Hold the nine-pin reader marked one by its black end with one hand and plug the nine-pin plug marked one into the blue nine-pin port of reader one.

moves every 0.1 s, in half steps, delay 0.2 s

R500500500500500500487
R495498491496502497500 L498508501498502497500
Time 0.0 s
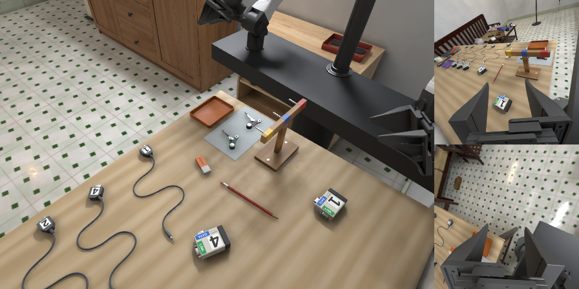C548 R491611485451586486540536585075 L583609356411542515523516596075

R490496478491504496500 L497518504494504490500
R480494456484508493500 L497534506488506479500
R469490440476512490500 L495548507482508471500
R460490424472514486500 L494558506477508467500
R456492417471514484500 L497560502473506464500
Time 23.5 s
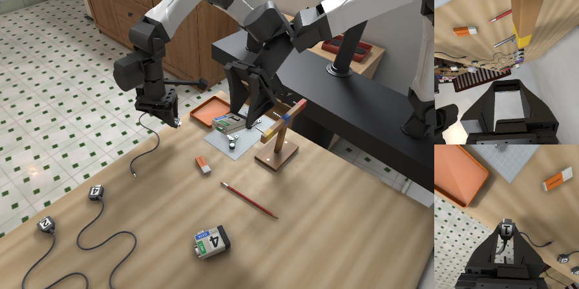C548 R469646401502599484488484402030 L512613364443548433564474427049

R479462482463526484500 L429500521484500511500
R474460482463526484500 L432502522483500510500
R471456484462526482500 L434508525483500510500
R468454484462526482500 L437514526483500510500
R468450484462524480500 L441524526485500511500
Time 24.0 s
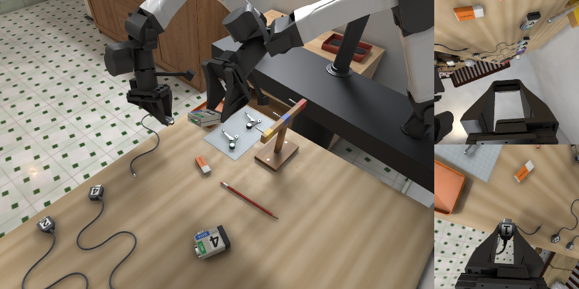C548 R465640397508591458466463414030 L498614369440537429565469430049

R471448482463524479500 L446532523487500510500
R473446481462522478500 L453538519489500509500
R478446480463522479500 L463540516490498508500
R492452473467518482500 L473540513492498507500
R510458465473514485500 L481538511
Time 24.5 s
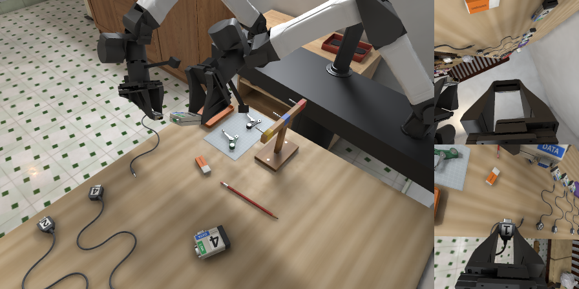C548 R459631394511575434445450434030 L486622374439527426566465433049

R517472465 L486528508
R524484468491504496500 L489518504
R521490477
hold
hold
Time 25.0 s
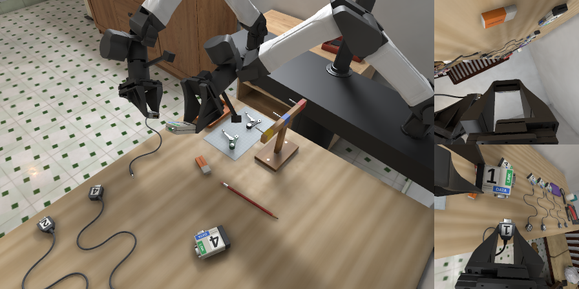C548 R460625387511562422433446448030 L483631376439524425566463435049

hold
hold
hold
hold
hold
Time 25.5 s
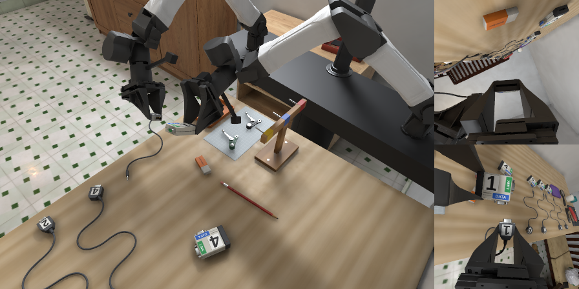C548 R461625386511562422433447448030 L483631376439524425566463435049

R510496494499500498500
R519504489
R530510483502502495500
R535510481502502492500
R530504481
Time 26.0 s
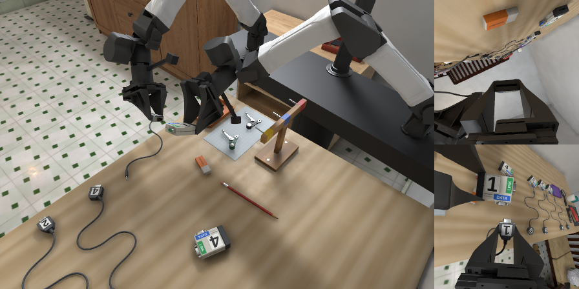C548 R463626385512562422432448448030 L483631376439524425566463435049

R521496484
R510492490
hold
hold
hold
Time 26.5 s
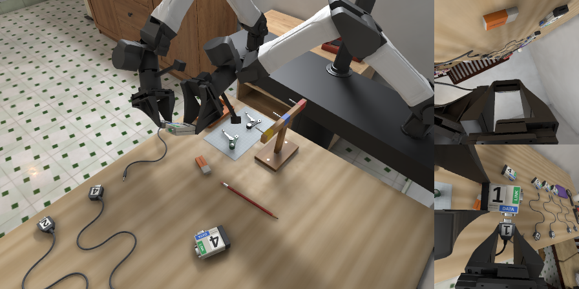C548 R468628382514563423430452448030 L483631376439524425566463435049

R503492494497500499500
R505492493
R507488492
R507486492
R505486493 L495492503
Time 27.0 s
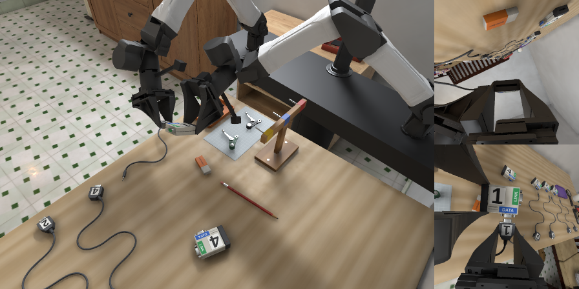C548 R469628382514562423430452448030 L483631376439524425566463435049

R503488494497498502500
hold
hold
R523470483491492500500 L483504530505512504500
R542454472484484500500 L470516558509524504500
R562440463477476497500 L463524585514536501500
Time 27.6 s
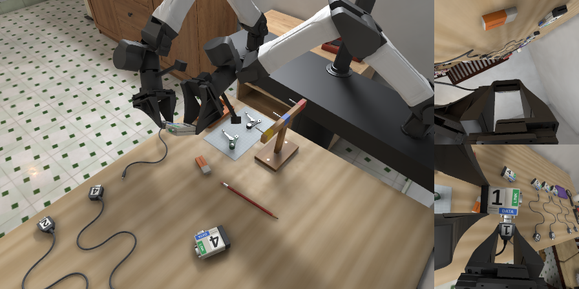C548 R469628381515562423429452448030 L483631376439523424567463435049

R581424457472468495500 L456534614518546499500
R600408449467460493500 L451546642522558499500
R618392441458452491500 L446556670527570499500
R637376437453446490500 L442564700532580496500
R656362436448438485500 L442574729536592494500
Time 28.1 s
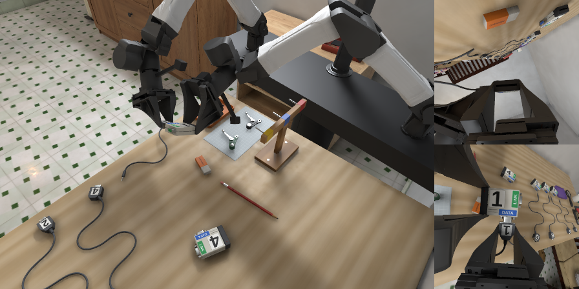C548 R470627380516561423430451447030 L482631377437523426566465433049

R675348432443430484500 L440584758541604491500
R692336430437424482500 L440592783544612489500
R695336430437424482500 L442596786543614487500
R690340433 L444594778
R670356435446434485500 L447584747537598488500
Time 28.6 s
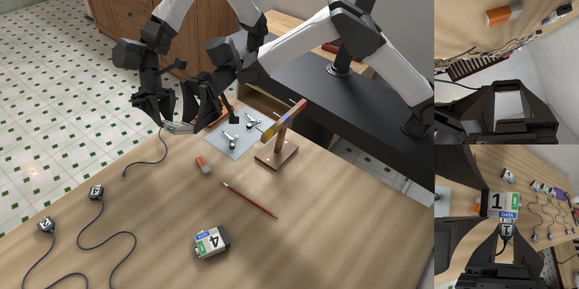C548 R471625380517560422431451447030 L481631378435523427565467431049

R649374438451442486500 L450574714531586490500
R626394443459452488500 L453564679527572492500
R603414451466460492500 L458552642521558493500
R582432459473470492500 L465538609517546493500
R559452467481478495500 L472526577511532496500
R536470475488486495500 L483514548507520496500
R516488487495494498500 L495504519502506499500
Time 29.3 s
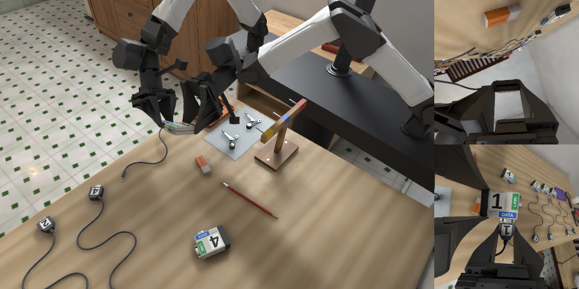C548 R471627380516562423431451447030 L482631377437522426566465433049

R496506500502502499500 L507490492497494499500
R483518510507508501500 L517480472494486501500
R490508503503506501500 L507486487497492502500
R505496493498500501500 L496494509501502502500
R504494495497500499500 L491494512
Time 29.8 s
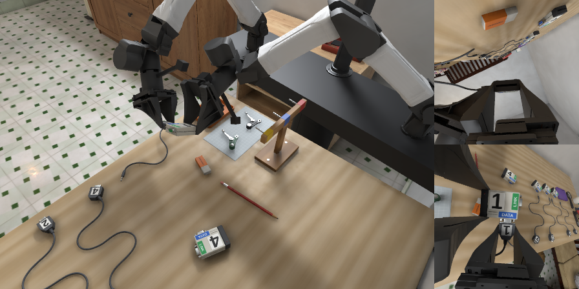C548 R470627380515563424430452447030 L483631375440522423568463436049

L491494512502504503500
hold
hold
R503494496498498501517
hold
hold
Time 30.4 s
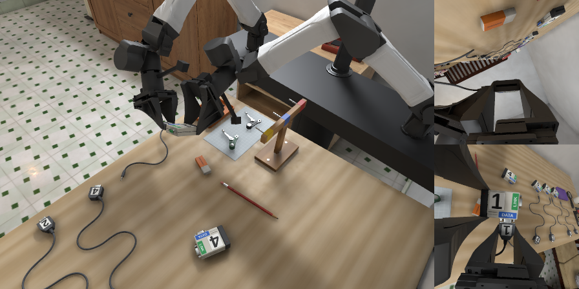C548 R471628380515563424430452447030 L483631375440523423567463436049

hold
R501492497
R495488512
R490482531
R481470556
R477460577 L491490512
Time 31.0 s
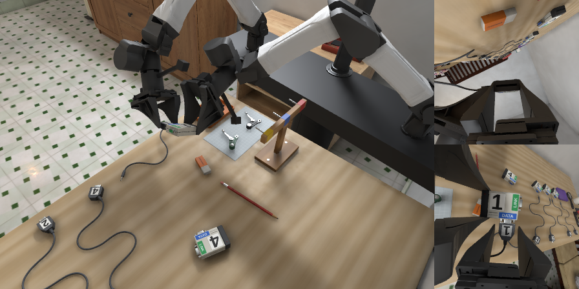C548 R470627381515563424431452446047 L483631376440523424567463436049

R479452590 L489474509
R487448592 L481454504500506504500
R494454579 L457442492496512509500
R498464558499500498500 L432438481492520514500
R501478534 L423458456499526514500
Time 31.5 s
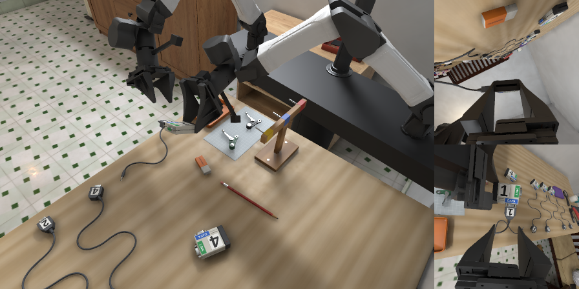C548 R466618397515563424431451447047 L482630375438523425565462435049

R501488518 L431490433508530507500
L456520421519528496500
L480534424527524492500
L501540436532520487500
R502494503 L513538445535518485500
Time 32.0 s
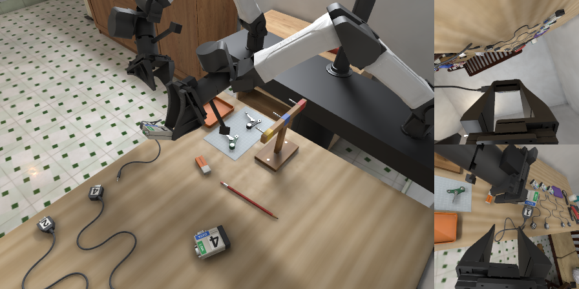C548 R465615403516563424430452447047 L470629365425526440551465421049

L518532451535514485500
L518524454536512487500
L518522454537510488500
L513518454536508491500
L508534457535508492500
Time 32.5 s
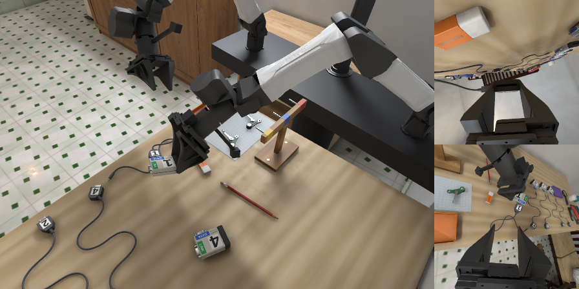C548 R465615403515563424430452447047 L475644354426553459536480409049

L505558463531506490500
L503576473525504491500
L500578484515502494500
L499564489
L493542492
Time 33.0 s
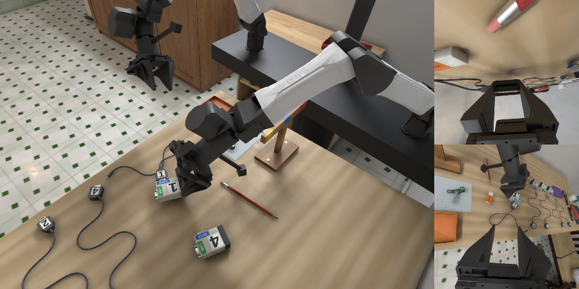C548 R465615403516563424430452447047 L478656347430568477530498405049

L494532497
hold
hold
L506532503503500496526
hold
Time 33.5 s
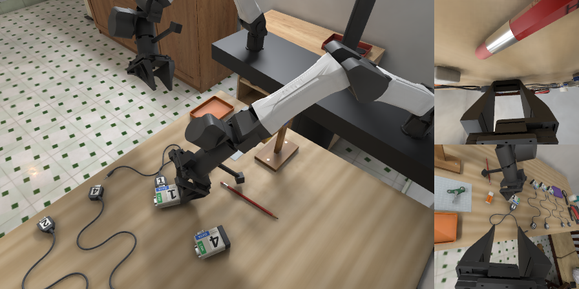C548 R465615403515563424430452447047 L476660345429567478530500405049

hold
hold
L510530501
L517516502
L528498501
L546472497
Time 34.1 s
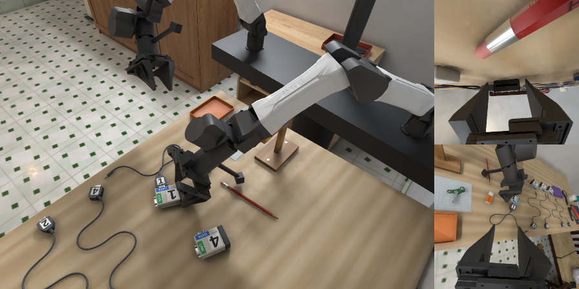C548 R465615403516563424430452447047 L476660345429566478530500404075

L560446489
L566426479
L567416472
L567420467
L567428467
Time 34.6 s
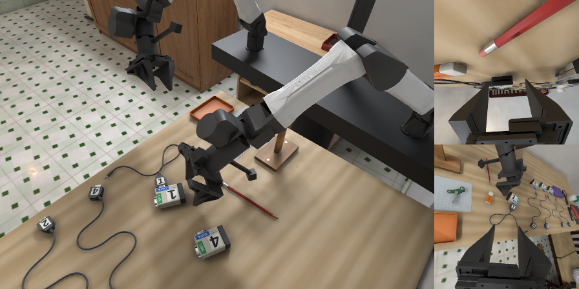C548 R465615403515563424430452447047 L485654344430568478530500405075

L571438467
L576442467
L577442466
L575440465
L570442466
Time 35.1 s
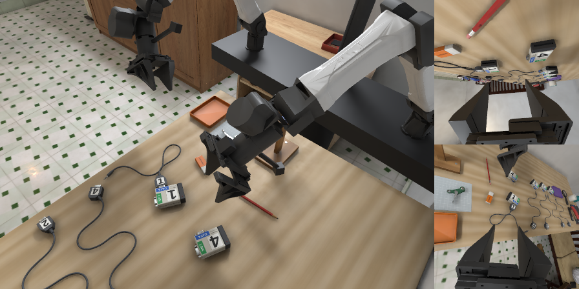C548 R465615403515563424430452447047 L499638336430568478530500405075

L563450469
L551462476
L539474483
L525486491
hold
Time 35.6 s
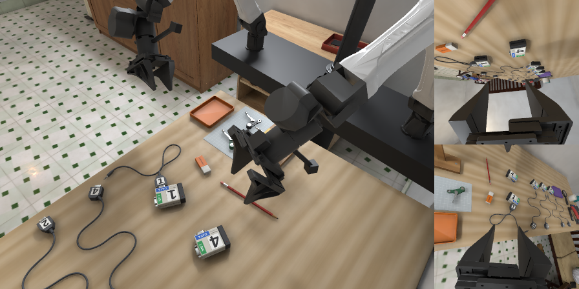C548 R465615403515563424430452447047 L513627329430568478530500405075

hold
hold
hold
hold
hold
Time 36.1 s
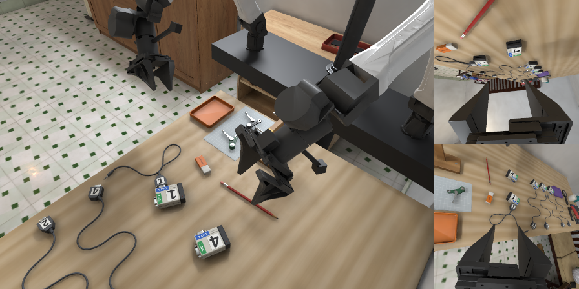C548 R465615403515563424430452447047 L515626328430568478530500405075

hold
hold
hold
hold
hold
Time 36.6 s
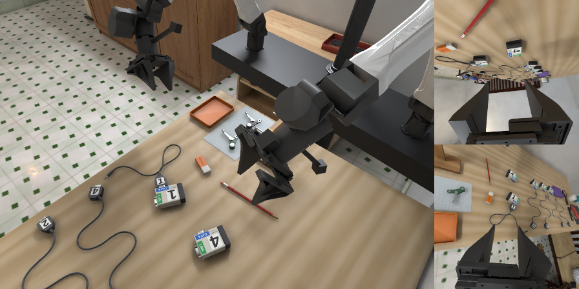C548 R465615403515563424430452447047 L515626328430568478530500405075

done
